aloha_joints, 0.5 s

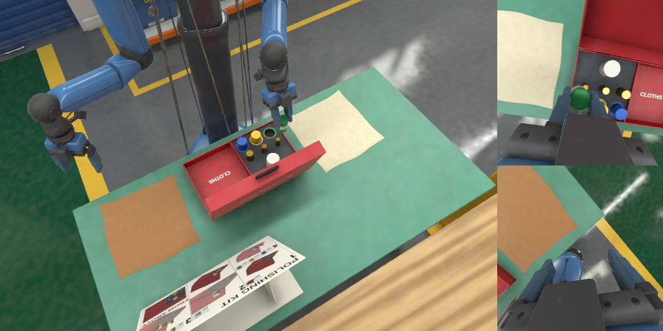R joints 36 -10 121 5 -101 -26, 354 -390 980, 20 -3 -98, -15 -99 0, 94. L joints -8 -43 137 -10 -78 33, 245 229 967, 30 13 -95, 41 -91 1, 33. Torso joints 821. Base. Camera 882 91 1843, -48 1 -88, 9 100 -4
[-0.144, -0.745, 2.386, -0.171, -1.363, 0.578, 0.35, 0.629, -0.170, 2.105, 0.094, -1.756, -0.453, 1.00, 0.821, 0.000, 0.000, 0.000]

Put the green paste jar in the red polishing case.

[-0.655, -0.825, 2.257, -0.296, -1.225, 1.007, 0.24, 0.632, -0.170, 2.104, 0.095, -1.755, -0.456, 1.00, 0.821, 0.000, 0.000, 0.000]
